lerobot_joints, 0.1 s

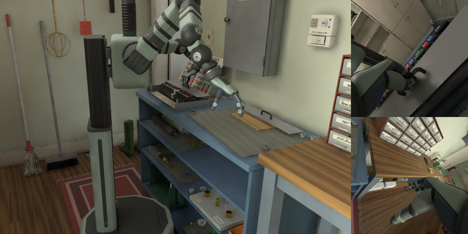R joints 141 5 -78 121 -50 3 -4, 343 -537 248, 0 0 -100, 77 -64 0, 81, tips 13 -10 103, 18 89 104, 3 90 105, -11 90 102. L joints 93 18 -19 38 49 -101 114, 433 471 87, -9 -1 -100, 97 21 -9, 0, tips 13 -39 103, 18 -42 105, 5 -37 102, -10 -37 101. Torso joints 755. Base. Camera -19 -1456 566, 19 92 -33, 98 -19 1
{"right_j1.pos": 140.5, "right_j2.pos": 5.2, "right_j3.pos": -77.9, "right_j4.pos": 120.9, "right_j5.pos": -49.5, "right_j6.pos": 3.2, "right_j7.pos": -3.7, "right_grip.pos": 100, "right_thumb_x.pos": 12.5, "right_thumb_y.pos": -10.4, "right_thumb_z.pos": 103.3, "right_index_x.pos": 17.7, "right_index_y.pos": 89.0, "right_index_z.pos": 104.3, "right_middle_x.pos": 3.3, "right_middle_y.pos": 89.6, "right_middle_z.pos": 105.3, "right_ring_x.pos": -10.5, "right_ring_y.pos": 89.9, "right_ring_z.pos": 102.2, "left_j1.pos": 93.2, "left_j2.pos": 18.2, "left_j3.pos": -19.2, "left_j4.pos": 38.1, "left_j5.pos": 49.2, "left_j6.pos": -101.0, "left_j7.pos": 114.4, "left_grip.pos": 0, "left_thumb_x.pos": 13.3, "left_thumb_y.pos": -38.9, "left_thumb_z.pos": 102.9, "left_index_x.pos": 18.0, "left_index_y.pos": -42.1, "left_index_z.pos": 105.1, "left_middle_x.pos": 4.8, "left_middle_y.pos": -36.7, "left_middle_z.pos": 102.4, "left_ring_x.pos": -10.5, "left_ring_y.pos": -36.7, "left_ring_z.pos": 101.3, "t1.pos": 754.7, "forward.pos": 0.0, "left.pos": 0.0, "turn_left.pos": 0.0}

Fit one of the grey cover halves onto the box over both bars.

{"right_j1.pos": 140.5, "right_j2.pos": 5.3, "right_j3.pos": -77.9, "right_j4.pos": 120.9, "right_j5.pos": -49.5, "right_j6.pos": 3.3, "right_j7.pos": -3.8, "right_grip.pos": 100, "right_thumb_x.pos": 12.5, "right_thumb_y.pos": -10.3, "right_thumb_z.pos": 103.3, "right_index_x.pos": 17.8, "right_index_y.pos": 89.0, "right_index_z.pos": 104.3, "right_middle_x.pos": 3.3, "right_middle_y.pos": 89.6, "right_middle_z.pos": 105.3, "right_ring_x.pos": -10.6, "right_ring_y.pos": 89.9, "right_ring_z.pos": 102.2, "left_j1.pos": 92.9, "left_j2.pos": 18.4, "left_j3.pos": -18.9, "left_j4.pos": 37.8, "left_j5.pos": 49.2, "left_j6.pos": -100.8, "left_j7.pos": 114.5, "left_grip.pos": 0, "left_thumb_x.pos": 18.3, "left_thumb_y.pos": -67.0, "left_thumb_z.pos": 85.9, "left_index_x.pos": 15.0, "left_index_y.pos": -12.1, "left_index_z.pos": 85.1, "left_middle_x.pos": 4.3, "left_middle_y.pos": -31.4, "left_middle_z.pos": 98.1, "left_ring_x.pos": -9.5, "left_ring_y.pos": -33.9, "left_ring_z.pos": 99.9, "t1.pos": 754.9, "forward.pos": 0.0, "left.pos": 0.0, "turn_left.pos": 0.0}
